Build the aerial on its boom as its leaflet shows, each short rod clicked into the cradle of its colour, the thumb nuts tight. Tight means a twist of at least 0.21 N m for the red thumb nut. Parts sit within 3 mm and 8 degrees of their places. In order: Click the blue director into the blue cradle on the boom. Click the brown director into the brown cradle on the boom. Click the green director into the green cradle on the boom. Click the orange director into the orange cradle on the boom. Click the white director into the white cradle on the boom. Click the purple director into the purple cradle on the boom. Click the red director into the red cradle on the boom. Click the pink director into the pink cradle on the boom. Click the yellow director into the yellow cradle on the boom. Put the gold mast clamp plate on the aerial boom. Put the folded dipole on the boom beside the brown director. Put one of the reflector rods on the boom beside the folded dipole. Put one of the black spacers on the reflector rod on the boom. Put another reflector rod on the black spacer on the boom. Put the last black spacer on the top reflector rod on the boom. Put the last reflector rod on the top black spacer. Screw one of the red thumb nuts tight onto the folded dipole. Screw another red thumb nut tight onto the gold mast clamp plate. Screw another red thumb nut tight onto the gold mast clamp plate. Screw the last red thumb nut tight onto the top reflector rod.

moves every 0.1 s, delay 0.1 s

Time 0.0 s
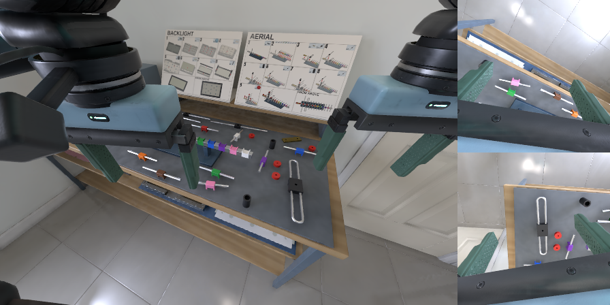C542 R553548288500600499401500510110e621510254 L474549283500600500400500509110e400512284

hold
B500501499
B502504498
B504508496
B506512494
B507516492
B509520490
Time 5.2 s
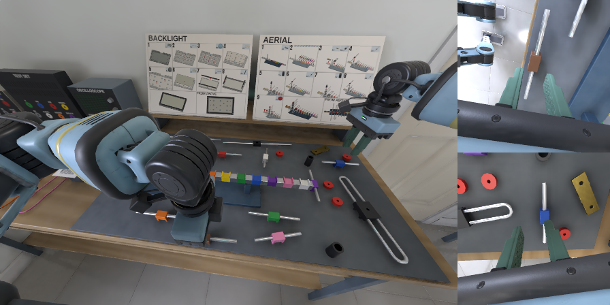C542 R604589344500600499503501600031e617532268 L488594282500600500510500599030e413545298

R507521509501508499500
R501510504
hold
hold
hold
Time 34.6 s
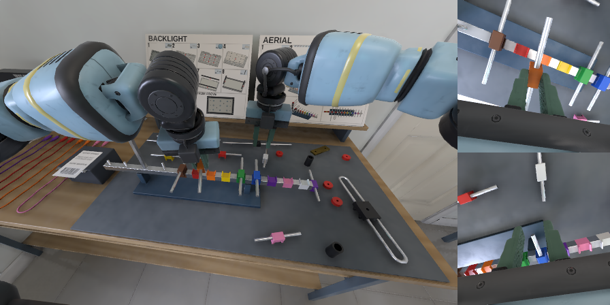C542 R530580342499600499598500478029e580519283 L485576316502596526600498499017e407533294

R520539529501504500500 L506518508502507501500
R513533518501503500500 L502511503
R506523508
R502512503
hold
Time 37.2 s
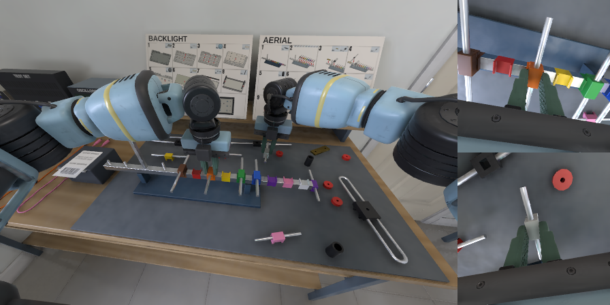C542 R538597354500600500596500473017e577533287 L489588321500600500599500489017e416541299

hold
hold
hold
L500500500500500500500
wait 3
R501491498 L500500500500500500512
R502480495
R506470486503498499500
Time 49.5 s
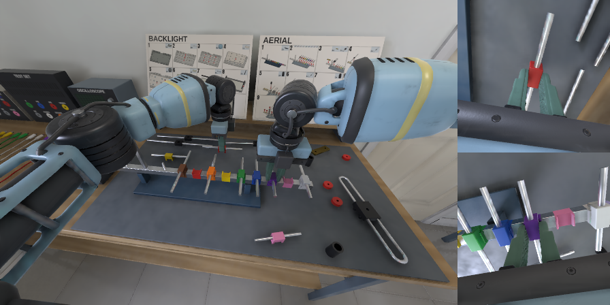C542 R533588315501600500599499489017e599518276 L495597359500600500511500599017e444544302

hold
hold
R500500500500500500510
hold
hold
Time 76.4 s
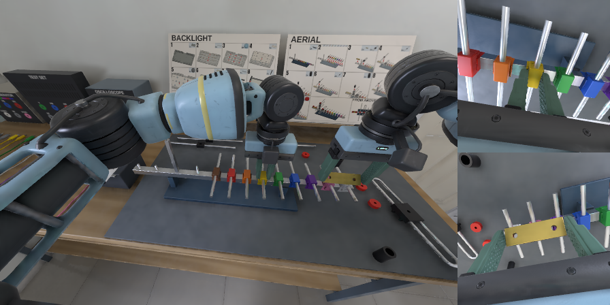C542 R569575304500600500401500510083e629531256 L526587316500600495599499489017e451539301

hold
hold
L500500501500500500512
hold
hold
hold
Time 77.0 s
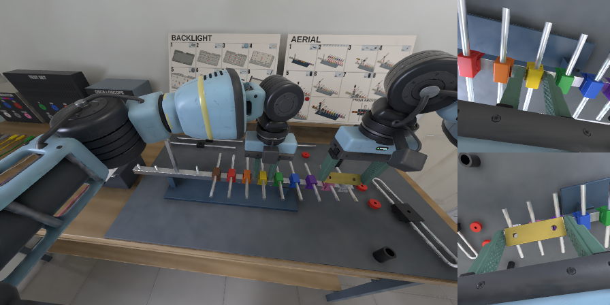C542 R569575304500600500401500510083e629531256 L525587316500600495599499489029e451539300

hold
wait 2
L499492501
L497481503
L483474512503499500500
L464473522506499499500
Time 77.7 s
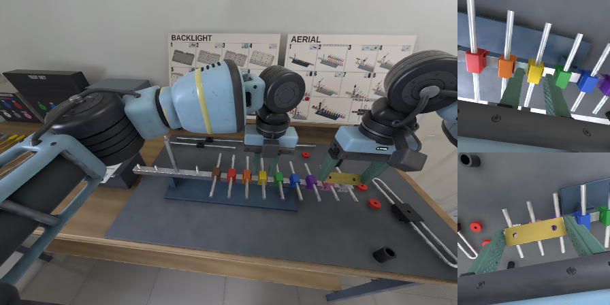C542 R569575304500600500401500510083e629531256 L524581317500600496599499489029e451537300

L451477528508499498500e454487501
L446482531509499499515e451490498
L444489532509499499500e449494495
L443494533509500499500e448499492
L442498533509500499500e451502490
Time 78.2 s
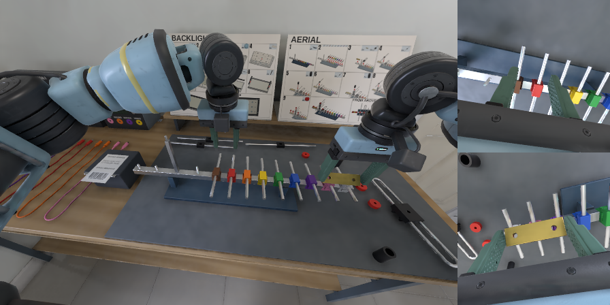C542 R569575304500600500401500510083e629532256 L496572333503599512600498490044e427532300

L442501533509499499500
L444502533509499498500
L447505531508499499500
L458504524507499499500
L472502516505499499500
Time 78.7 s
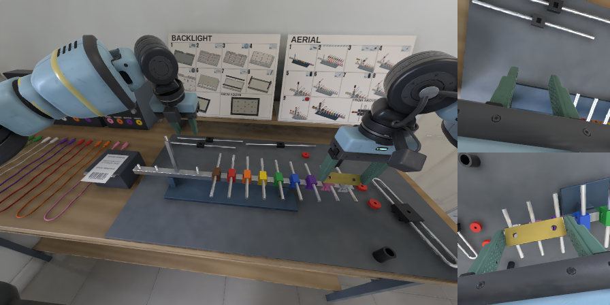C542 R569575304500600500401500510083e629532256 L466573351505596527600497491044e403535293

L486501508
hold
hold
hold
hold
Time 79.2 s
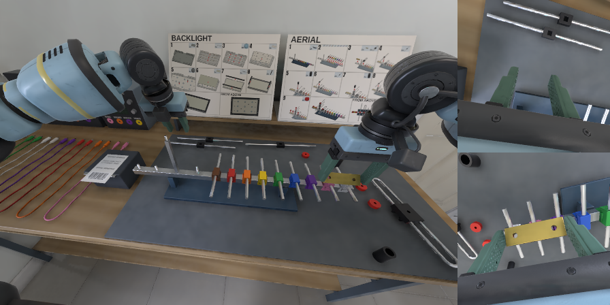C542 R569575304500600500401500510083e629532256 L461573354506595530600497492044e398537291

B501502500
B503506500
B505511500
B507517500
B509521500
B511525499
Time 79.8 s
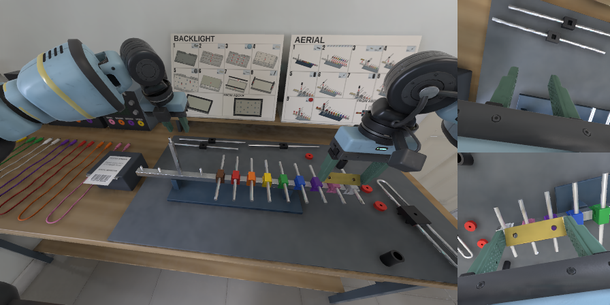C542 R569575304500600500401500510083e629532256 L461573353505595530600497492044e398537291

B513529499
B515532500
B515534500
B516535499
B516536499
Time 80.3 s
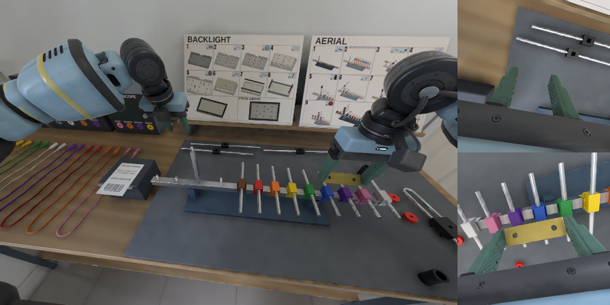C542 R569575304500600500401500510083e629532255 L461573353506595530600497492044e398537291

L500500500 B516536500
B516535500
B515534500
B514532499
B513529499
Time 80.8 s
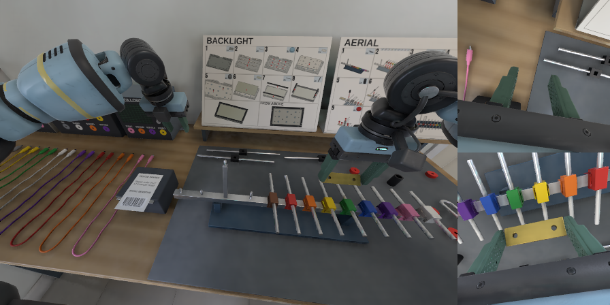C542 R569575304500600500401500510083e627531256 L461573353506595530600497492044e397537292

B512525500
B510521500
B507517500
B505512500
B503507500
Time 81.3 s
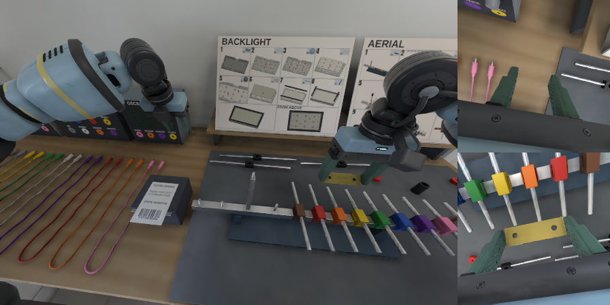C542 R569575304500600500401500510083e629531255 L461573353506595530600497492044e398537290

hold
hold
hold
hold
hold
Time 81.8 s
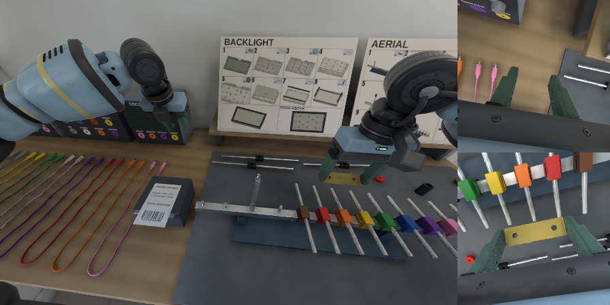C542 R569575304500600500401500510083e629532256 L461573354506595530600497492044e398537291

hold
hold
R498491501
R493485503498500500500
R477488510494500501500
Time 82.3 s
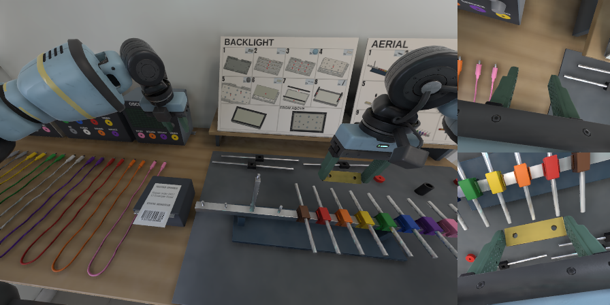C542 R568573304500600500401500510083e628531256 L461573353506595530600497492044e398537291

R460495518490500501500
R446500520487500501500
R438501517486499501500e443497542
R435500509485499502500e440497536
R434499500485500502500e438501531
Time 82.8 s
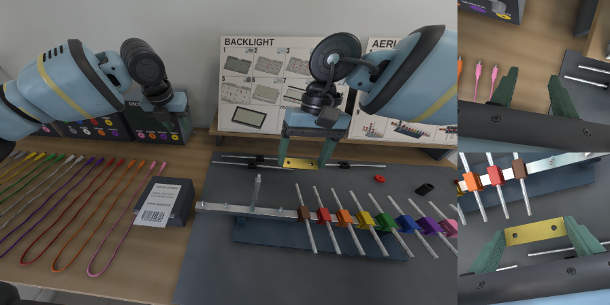C542 R542571312498597477400500510083e607528275 L461573353505595530600497492044e398537291

R433500494485500502500e440498522
R434501489486500502500e441496516
R436502483485500502500
R440507475484500501500
R452514464485500502500
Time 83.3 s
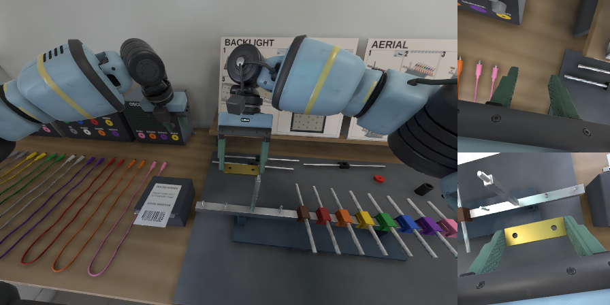C542 R506572306495587450400500510083e574529287 L461573354506595530600497492044e398537291

R467519457487500502500
R483519464491500501500e499515502
R493516477496500501500
R498509490
R501503497499500500500
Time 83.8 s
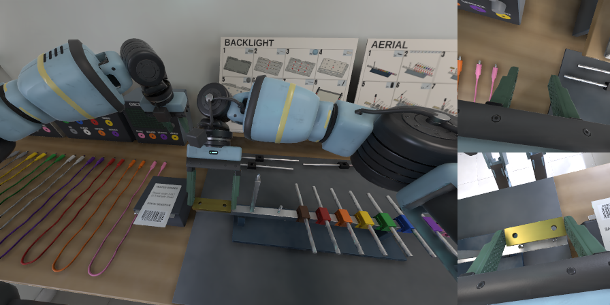C542 R493581289494577436400500510083e566539289 L461573354506595530600497492044e398537291

hold
hold
R501500506
R501500511
R501502511
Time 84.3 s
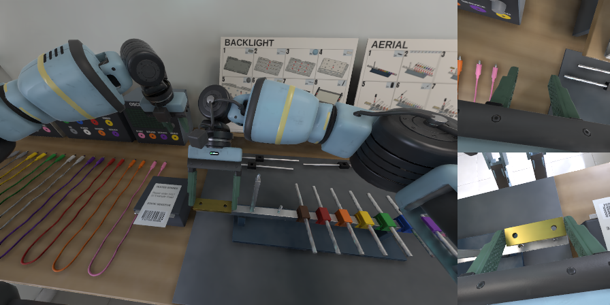C542 R493581291494577436400500510083e565539289 L461573354506595530600497492044e398537291

R501504509
R501505505501501500500
R501505501
R500505500500500500500
R499505500
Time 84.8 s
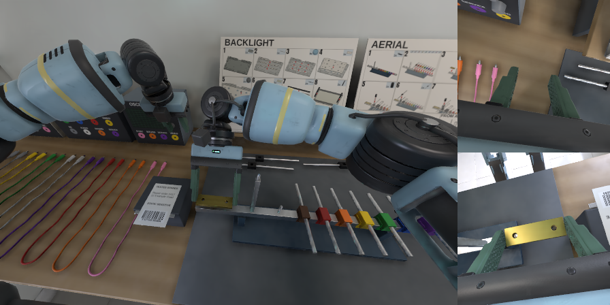C542 R494584294493577437401500511083e564540289 L461573354506595530600497492044e398537291

R500504500
hold
hold
hold
R500504500
R500508500
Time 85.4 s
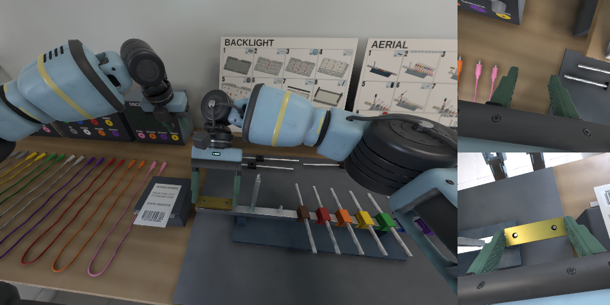C542 R494585294494577436401500510083e564542289 L461573354506595530600497492044e398537291

R500507500
R500503500500500500512
hold
hold
hold
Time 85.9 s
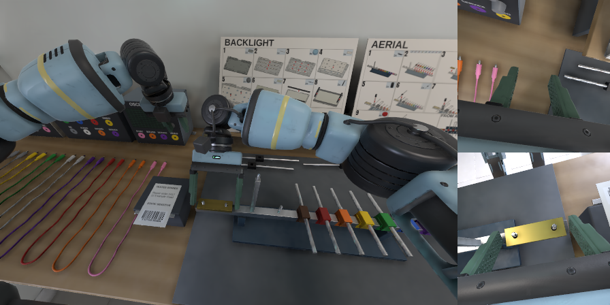C542 R494588294494577436401500510095e564543289 L461573354506595530600497492044e398537291

R500499501
R500493506
R503484512500501499500 L500499500
R514473520502505496500 L501493498
R526465526505510492500 L504489495
R540464525507516488500e525466494 L517495494502500500500e501497501
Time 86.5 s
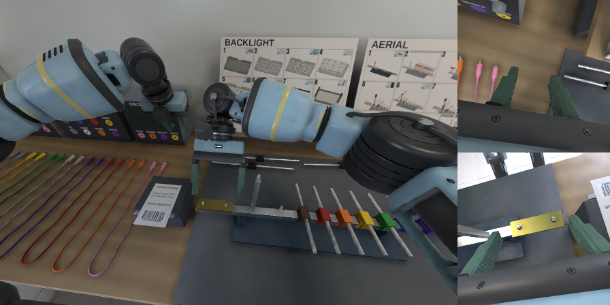C542 R498579300494578438401504515095e565536288 L461571353506595530600497492044e399536291

R550468519508520485500e536465491 L532505495503500500500e516500510
R557475512509523485500e548469486 L546513495503500501500e529503514
R560481506510525485500 L555518495504500501500e536506516
R563487499510526486500 L559517495505500500500e540506515
R563492494510525488500 L559514495505500500500e544502513
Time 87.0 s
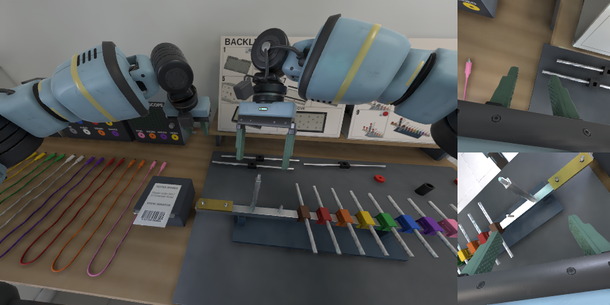C542 R527564308494589455421523556095e592519279 L483576350505593536600498492044e414537298

R563497490509525489500 L558514495505499500500
R563500488509526490460 L558516494505499500500
R562500488509526491460e551495458 L557520495505500500500
R562500487509526492464e547498455 L555524495505500500500
R562500487509526494500e544504453 L549527495505500500500
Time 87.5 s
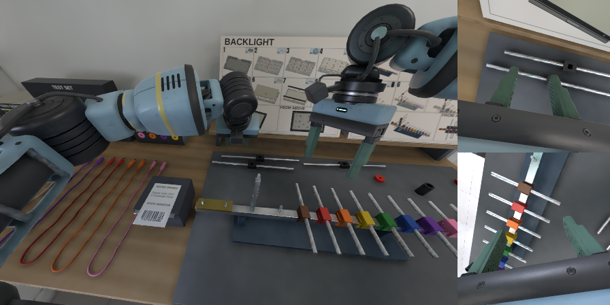C542 R558563303494596473457522588074e616515263 L512584348504590544600499492044e436539301

R563501487509526495500e540509451 L543527496504500500500
R563501487509526495500 L528522500503500500500
R562500487509526496500e533525452 L513515503
R561500488509527498500e528528453 L503507504
R562501488509527499500e523532454 L501503501
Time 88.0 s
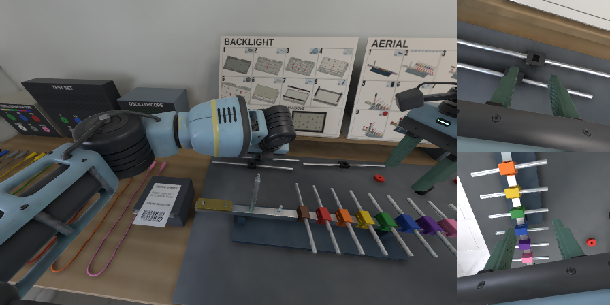C542 R593563296495600493507507600053e638522236 L530597347503587550600500493044e454546300

R562503485509527499500e518535456
R561508483510527500500
R559513482510527502500
R557518480510527504500
R555522478510527505500
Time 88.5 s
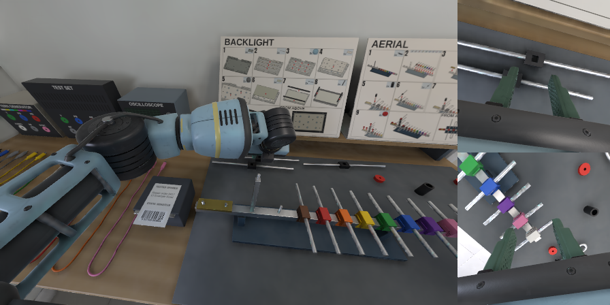C542 R630568286496599516560489579053e647544204 L531597348504587550600500493044e455546300

R552525476510527505500
R551528476509526506500
R550529476510526508500
R549529475510525509500
R549529475510524509500
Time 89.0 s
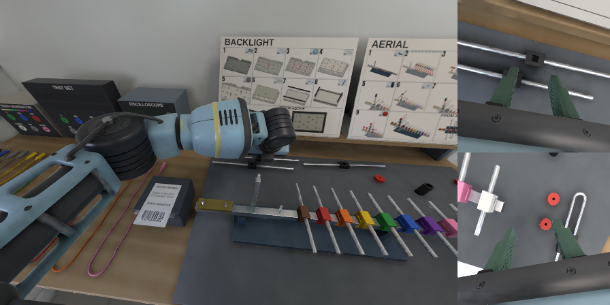C542 R656581275496594535590488542053e644555184 L531597348504587550600500493044e455546300

R544526478509521509500e489515477
R536522483507518508500e492513486
R523518492505511505500
R511514499502505502500
R503507501501502501500
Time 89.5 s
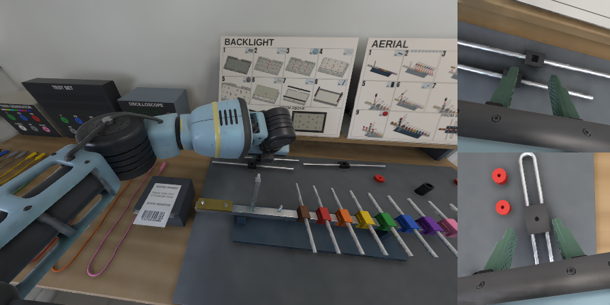C542 R677594264497587549600499506053e639562172 L531597347504587550600500493044e455546300

hold
hold
hold
R499508505 L500508507
R498517509500501500500 L501516513
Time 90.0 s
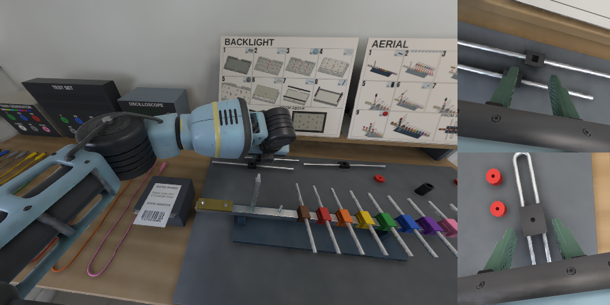C542 R678596265498586550600500504053e639562172 L531598348504587550600500492044e455547300

R498520511 L501521514500501500500
R499518511 L501519512
R500512507e502503506 L501512507
R500505502500500500460e500504502 L501505503500500500460
R500501500500500500460 L500502501500500500460
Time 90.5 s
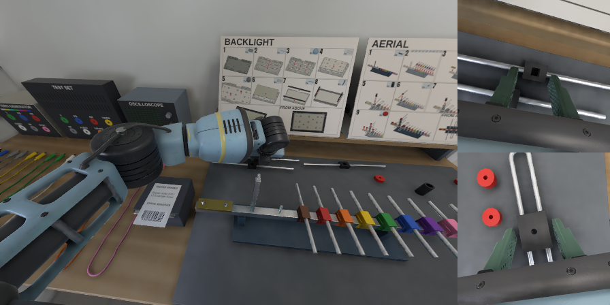C542 R677605269498587550600500504053e640562174 L531606354504587550600500492044e457551299

R500500500500500500460 L500500500500500500460
R500500500500500500490
R500500500500500500490
R500500500500500500490
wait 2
R500498499 L499498498
R500491495 L499491494
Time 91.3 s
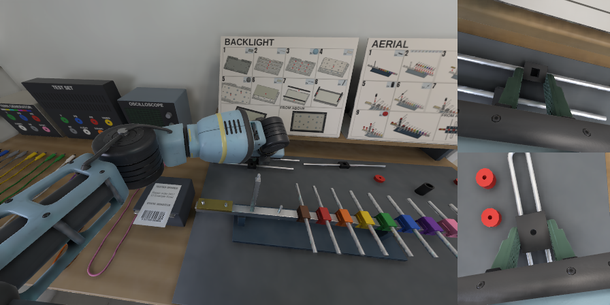C542 R677605269498587550600500503039e640562175 L531606354504587550600500492031e458551299

R497481491 L499481490500499499500
R486469492499500500500 L498467483500497498500
R473459498498501500500e499498496 L498454477499492496500e492474501
R461457506497501500500e502496503 L498449480496481490500e496473500
R454459512497502501500e505494509 L499450486494469484500
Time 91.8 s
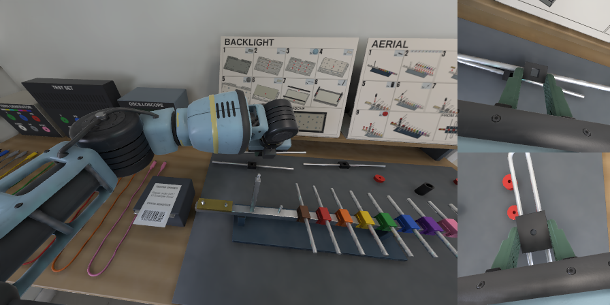C542 R669590267499587548600500502039e639562172 L531590345504587549600494501031e454544300

R450464516497502501500e508489516 L499456493493462481500
R448467517497501501500e509488519 L500462497493459480500
R445474518497501501500e510487524 L500465499493458480500
R442479519497502501500e511484527 L500465499493457481500
R440487519496502501500e510483533 L498467499493457482500
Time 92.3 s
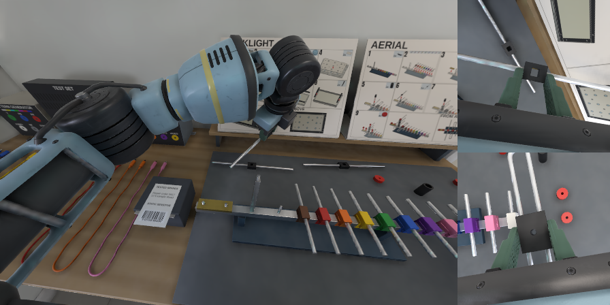C542 R637571277500590543600501498039e644554183 L530565342503592540557466574031e457534299

R440491519497501501500 L497467498493457483500
R439495520498501501500 L492472498493457484500
R439500519497502502500 L486481496493456485500
R439500520497502501500 L479485496494456486500e485487501
R439501520497502501500 L474490495494456487500e475482501
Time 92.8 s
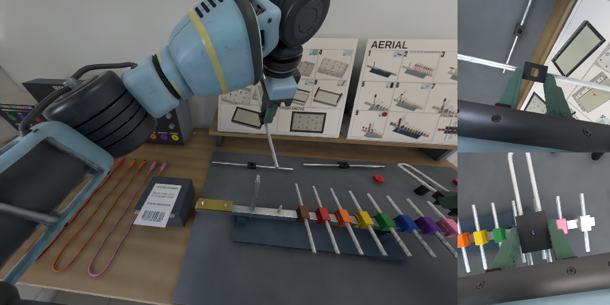C542 R604570288500593537600502495039e647542208 L524552341502595531473471592031e456528298

R439501520497502501500 L469494494493455487500e469482501
R439501519497502501500 L467497493493455487500e465488501
R440501518497502501500 L465499492493454489500e464488499
R444501517498501501500 L464500492493454490500e465493499
R458501513498501501500 L464500493494454491500e466492497
